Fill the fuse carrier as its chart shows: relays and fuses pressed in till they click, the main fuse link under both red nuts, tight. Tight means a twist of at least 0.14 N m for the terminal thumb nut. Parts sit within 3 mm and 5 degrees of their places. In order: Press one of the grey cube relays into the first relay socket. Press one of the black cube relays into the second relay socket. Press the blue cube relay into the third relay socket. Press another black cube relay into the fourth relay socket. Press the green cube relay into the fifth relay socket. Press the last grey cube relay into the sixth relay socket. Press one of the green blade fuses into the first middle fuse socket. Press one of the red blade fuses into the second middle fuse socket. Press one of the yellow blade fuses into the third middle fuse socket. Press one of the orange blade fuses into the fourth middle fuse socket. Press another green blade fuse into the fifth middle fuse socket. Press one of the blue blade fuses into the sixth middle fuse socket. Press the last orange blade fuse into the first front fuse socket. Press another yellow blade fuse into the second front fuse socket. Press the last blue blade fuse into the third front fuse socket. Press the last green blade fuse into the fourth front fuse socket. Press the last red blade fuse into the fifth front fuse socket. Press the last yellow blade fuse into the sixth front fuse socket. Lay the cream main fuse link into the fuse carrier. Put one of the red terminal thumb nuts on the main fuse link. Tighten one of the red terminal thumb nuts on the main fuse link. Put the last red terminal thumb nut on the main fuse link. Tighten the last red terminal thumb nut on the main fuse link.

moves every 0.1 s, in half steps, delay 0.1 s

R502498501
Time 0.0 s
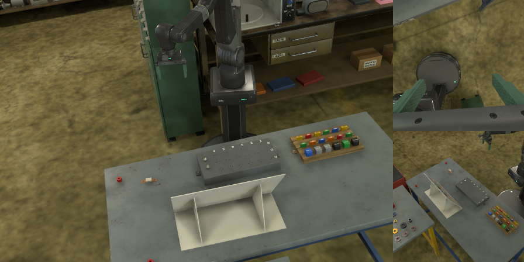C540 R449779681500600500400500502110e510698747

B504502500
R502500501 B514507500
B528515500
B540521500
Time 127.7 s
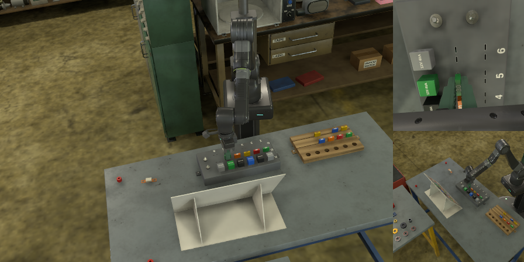C540 R507839600500600500478500598007e532718664

R499516502
R499516502
R500518503
R502516501
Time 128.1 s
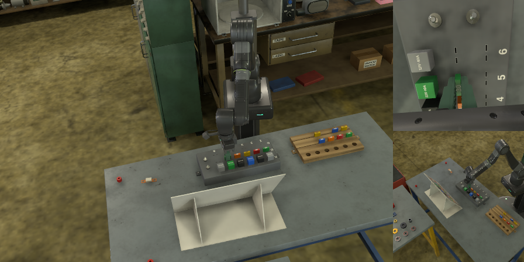C540 R506841600500600500478500598007e532718663

hold
hold
R499504502
R499496502
hold
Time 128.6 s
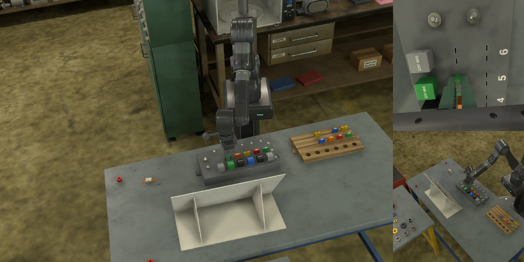C540 R506841600500600500478500598007e532719663

hold
R500496503500500500514
R500496503500500500512
hold
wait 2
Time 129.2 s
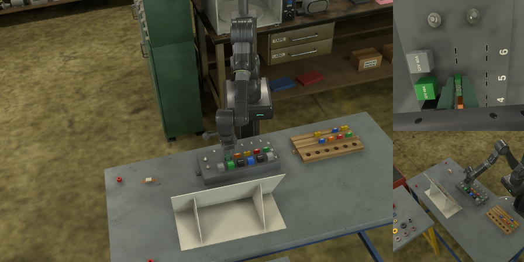C540 R506841600500600500478500598021e531718663

hold
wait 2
R502478501
R506454502
R529440508
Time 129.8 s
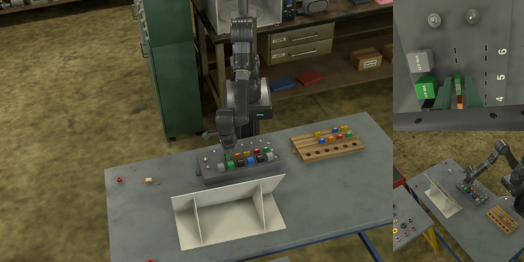C540 R506839600500600500478500598019e532718664

R556442515
R581460520
R597482522
R605496525
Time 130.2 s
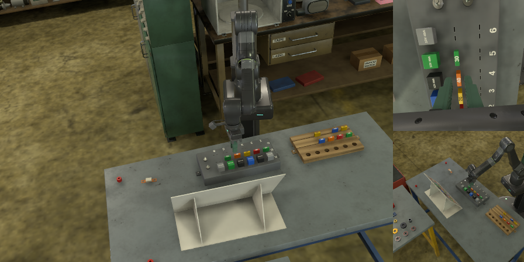C540 R517828603500600500478500598019e537712673

R605498525
R604498526
R605498525
R605500525
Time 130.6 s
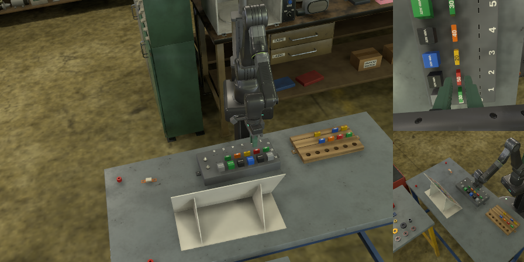C540 R537828607500600500478500598019e547709678

R605500525
R604498526
R604498526
R604498526
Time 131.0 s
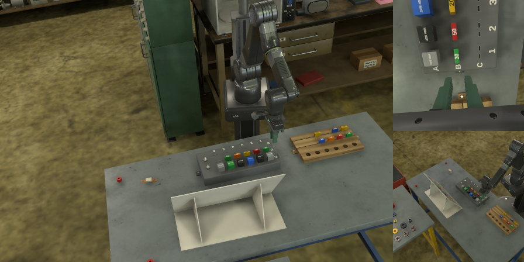C540 R562828613499600500478500598019e556708682

R605498525
R603500523
R602500525
R602498525
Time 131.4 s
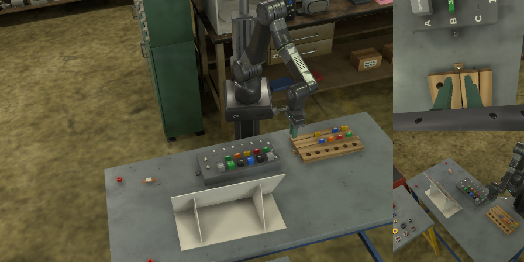C540 R585828618499600500478500598019e565708685

R602500525
R602510525
R594522522
R567540515
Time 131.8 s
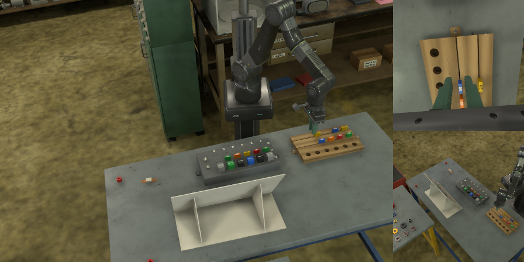C540 R607829623499600500478500598019e575711687

R535554510
R512548504
R503532502
R499514502
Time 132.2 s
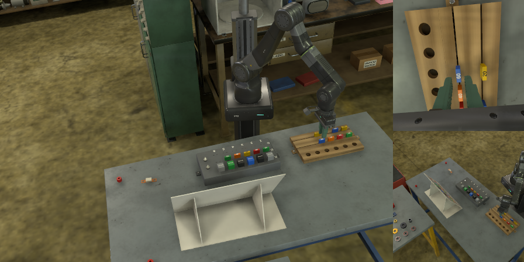C540 R617837625499600500478499598019e584716684

R496504502
hold
hold
hold
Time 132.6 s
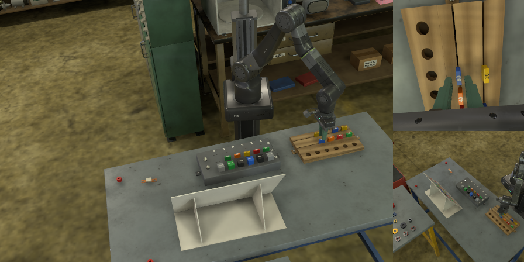C540 R617841625500600500478500598019e585717683

hold
hold
R496498502
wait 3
R499510502
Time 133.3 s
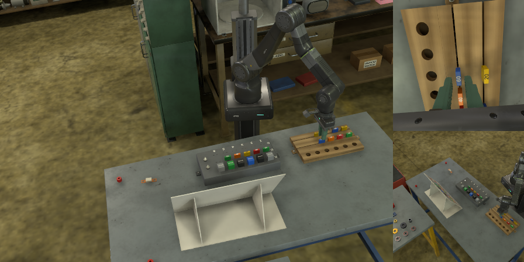C540 R617840625500600500478500598019e584716683

R499520502
R499524502
R499522502
R499520502
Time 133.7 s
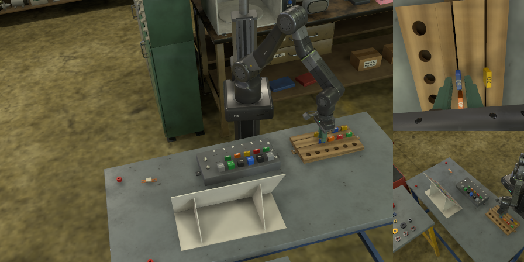C540 R617845625500600500478500598019e586718681

R499518502
hold
R497502500
hold
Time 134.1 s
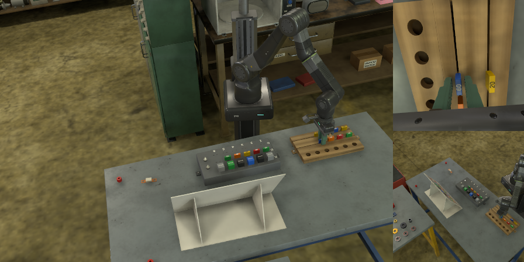C540 R617848625500600500478500598019e588720680

R498498503500500500480
hold
R499498502
hold
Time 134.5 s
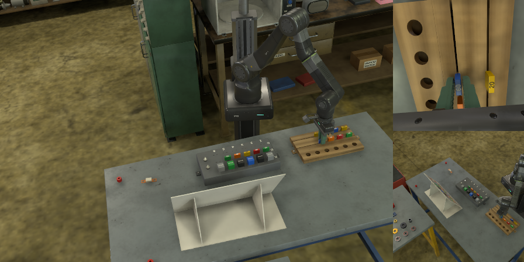C540 R617848626500600500478500598008e588720680

hold
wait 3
R499482502
R499460502
R496436502
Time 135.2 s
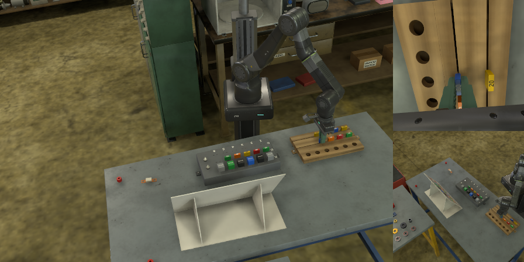C540 R617846625500600500478500598007e587719680

R489422502
R460424494
R427438486
R402464480
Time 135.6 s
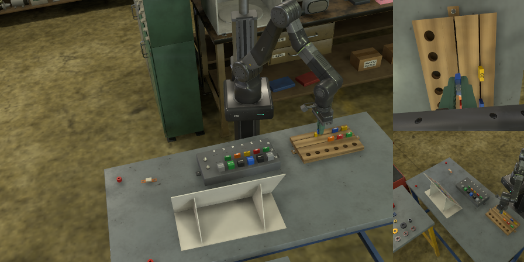C540 R612830624500600500478500598007e580713686

R391486478
R390498476
R388500478
R388500478
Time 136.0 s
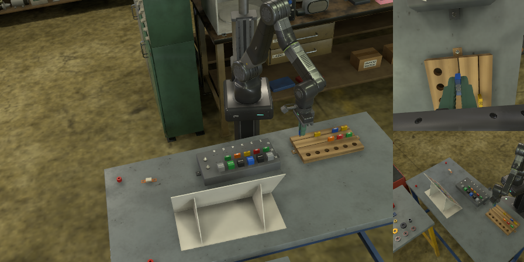C540 R592828620500600501478500598007e568709686

R390498476
R390498476
R388498478
R388498478
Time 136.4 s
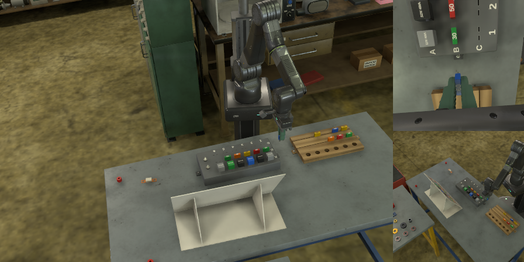C540 R568828614501600501478500598007e558708683

R388498478
R388500478
R390500476
R391498478
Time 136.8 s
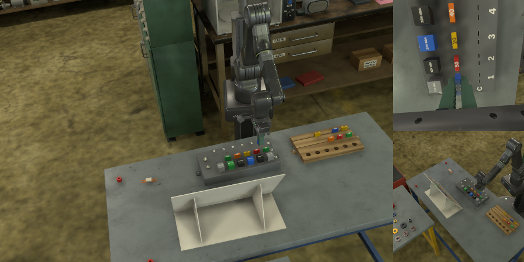C540 R541828609501600500478500598007e549708679

R391498478
R391498478
R391500478
R390502479
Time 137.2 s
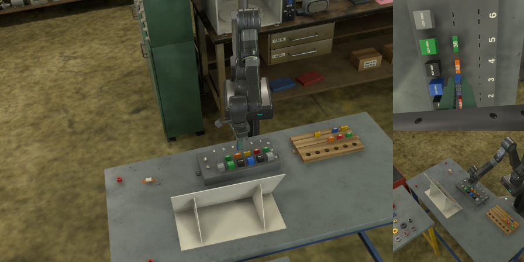C540 R518828603501600500478500598007e539711674

R394508480
R415522482
R440536488
R470536494
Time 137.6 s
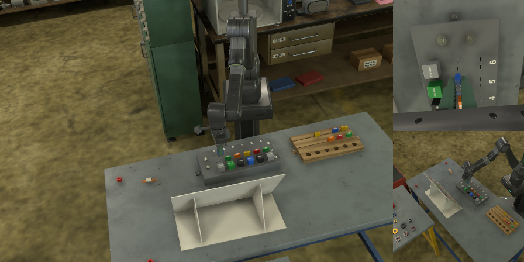C540 R498831599501600501478500598007e529716667

R490528500
R502514504
hold
R502498501
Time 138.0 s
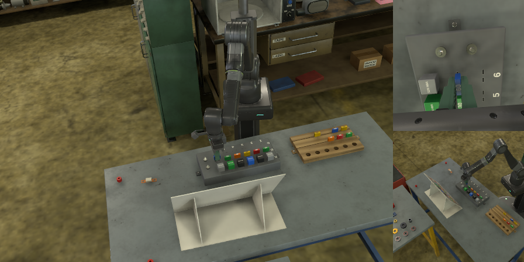C540 R495836598500600501478500598007e526719663

hold
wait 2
R503498502
R504498501
hold
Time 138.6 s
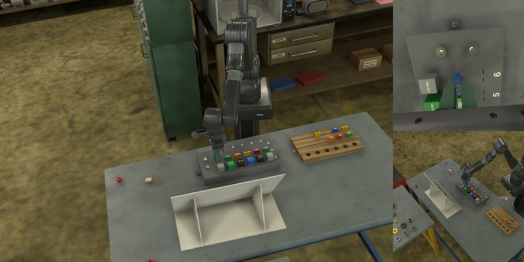C540 R495836598500600500478500598007e526719663

hold
hold
R500502503
R503506502
R503506502
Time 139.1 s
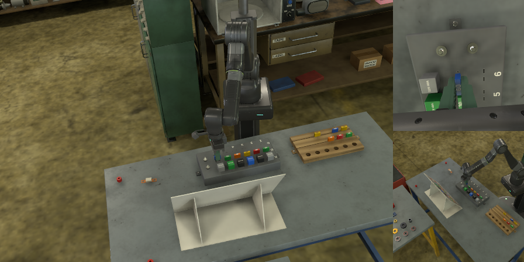C540 R495837598500600500478500598007e526719663

R502506501
R500506503
R500508503
hold
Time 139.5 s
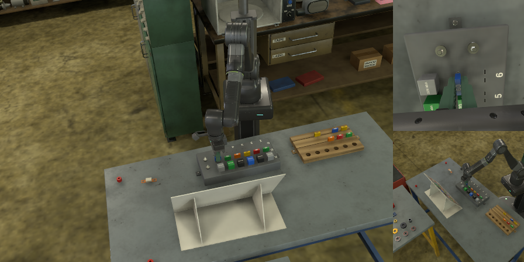C540 R496838598500600500478500598007e526720662

hold
hold
R500508503
R500512503
R500516503
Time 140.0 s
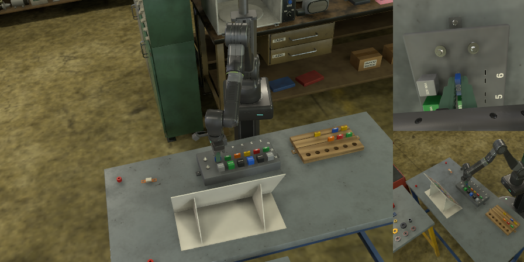C540 R496839598500600500478500598007e526720662

R500516503
R499518502
R499516502
hold
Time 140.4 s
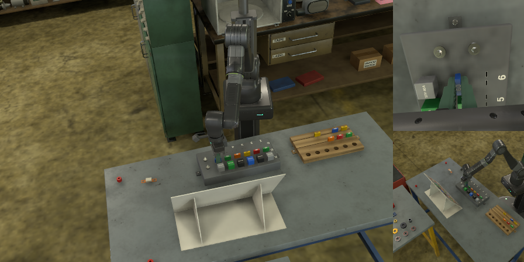C540 R496841598500600500478500598007e526721661

hold
R499504502
R500498503
R500496503
hold
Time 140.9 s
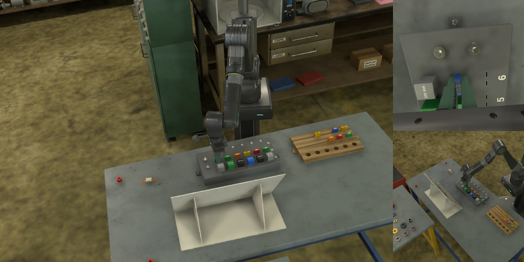C540 R496841598500600500478500598007e526721661

hold
R499496502500500500514
R499496502500500500512
hold
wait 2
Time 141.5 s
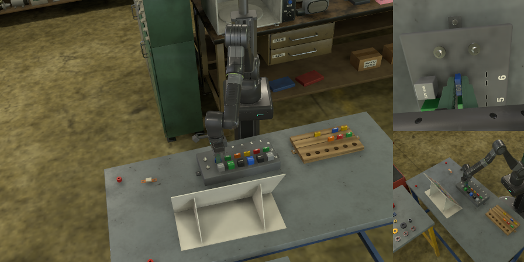C540 R496841598500600500478500598009e526721661

hold
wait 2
R503478502
R507454505
R529440508
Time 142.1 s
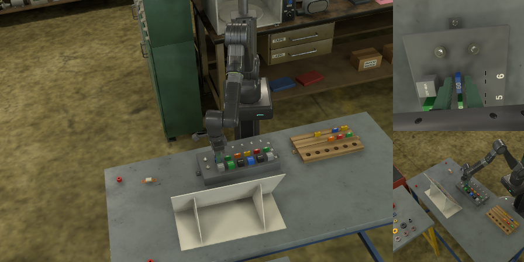C540 R496838598500600500478500598019e526720662

R554442513
R581460520
R598482524
R605494525
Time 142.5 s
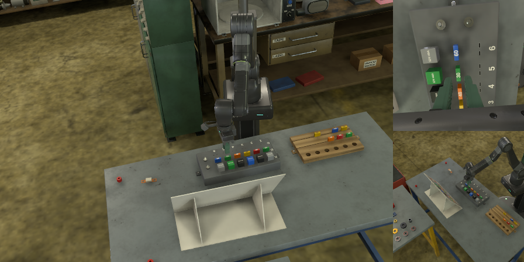C540 R509828601500600500478500598019e532714670

R605498525
R605498525
R605498525
R605500525
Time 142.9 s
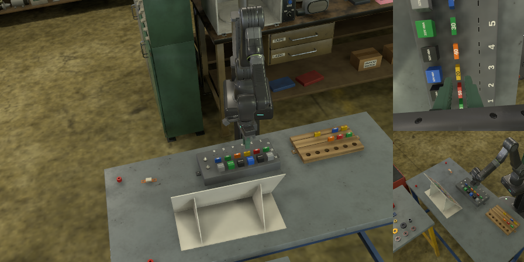C540 R531827606500600500478500598019e543710676

R604500526
R603500523
R603498523
R604498526
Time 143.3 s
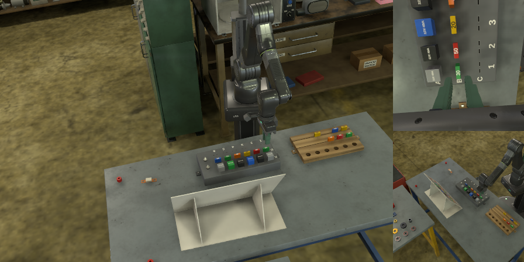C540 R551828610499600500478500598019e552708680

R604498526
R602498525
R603498523
R603500523
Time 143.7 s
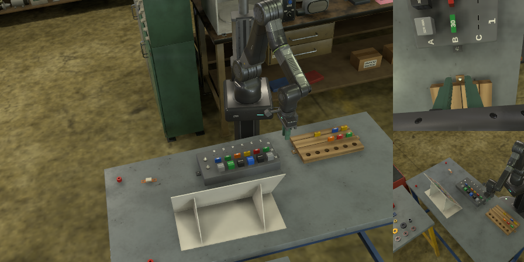C540 R576827616499600500478500598019e561708684

R602500525
R602498525
R602498525
R602498525
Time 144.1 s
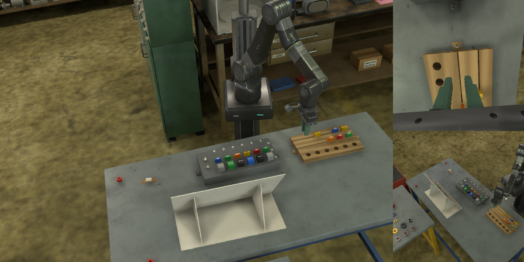C540 R599828621499600500478500598019e570709687

R602500525
R600510524
R594522522
R567540515
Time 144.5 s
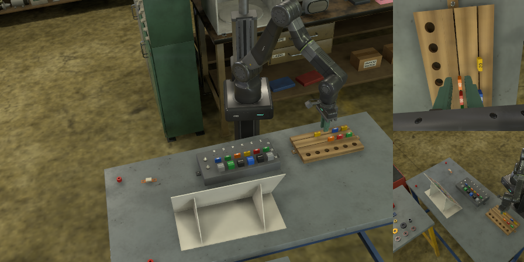C540 R618828626499600500478500598019e581712688

R535554510
R512548504
R500532503
R499514502
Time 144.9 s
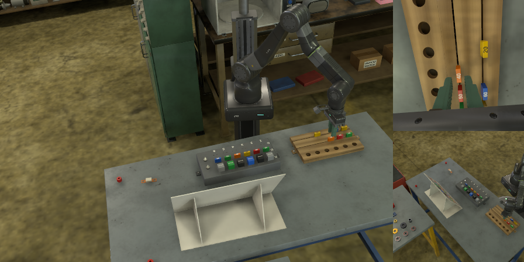C540 R629839628500600500478500598019e589718685

R497504500
hold
hold
R498498503
hold
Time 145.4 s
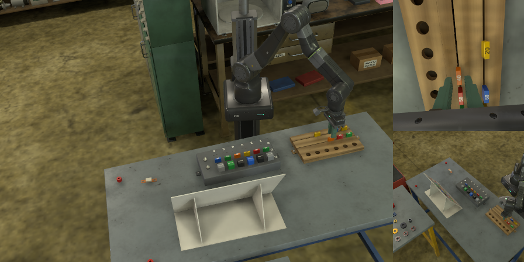C540 R628841628500600500478500598019e590719684

R499504502
R499514502
R497522500
R497524500
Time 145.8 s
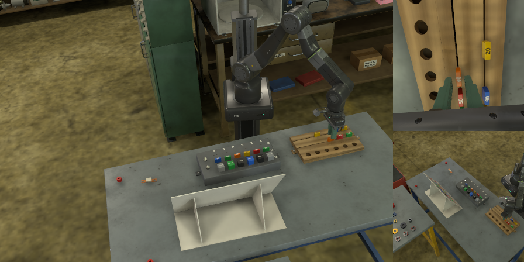C540 R628843628500600500478500598019e591719684

R499522502
R499518502
R498512503
hold
